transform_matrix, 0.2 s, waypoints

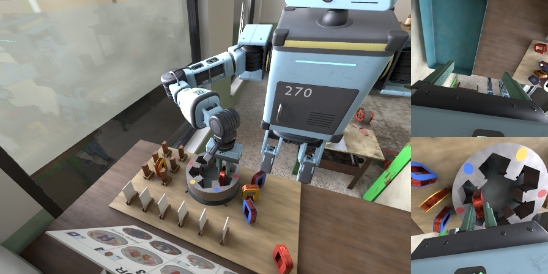R 403 -242 952, -1 -1 -100, 0 -100 1, 19. L 530 371 1229, 0 0 -100, 0 -100 0, 110. Base. Camera 840 -101 1474, -71 -33 -63, -39 92 -5
right matrix: 1.000 -0.003 -0.008 0.403 -0.003 -1.000 -0.005 -0.242 -0.008 0.005 -1.000 0.952; gripper: 0.019
left matrix: 1.000 -0.001 -0.001 0.530 -0.001 -1.000 -0.003 0.371 -0.001 0.003 -1.000 1.229; gripper: 0.110
base: 0.000 0.000 0.000

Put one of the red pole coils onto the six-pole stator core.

right matrix: 1.000 -0.003 -0.008 0.403 -0.003 -1.000 -0.004 -0.237 -0.008 0.004 -1.000 0.952; gripper: 0.009
left matrix: 1.000 -0.001 -0.001 0.530 -0.001 -1.000 -0.004 0.371 -0.001 0.004 -1.000 1.229
